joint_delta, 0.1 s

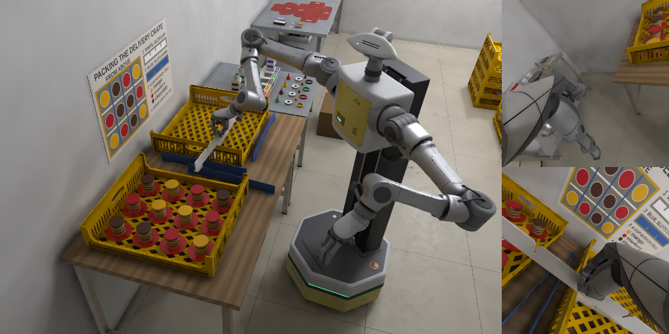R joints 86 71 -102 132 45 -87 128, 598 -300 959, 7 -6 -100, 76 -64 9, 0, tips 17 42 134, 26 57 135, 6 56 135, -11 46 60. L joints -6 80 16 128 63 -77 43, 506 522 1030, 0 0 -100, -99 -17 0, 104, tips 9 10 133, 25 -112 135, 6 -113 135, -11 -113 131. Torso joints 703. Base. Camera 1105 1173 2032, -32 -71 -63, -92 40 2

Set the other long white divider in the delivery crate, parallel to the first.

R486574483497467556454501t499516494i498493497m499493497r500499501 L500500498500499500500500 B500500500
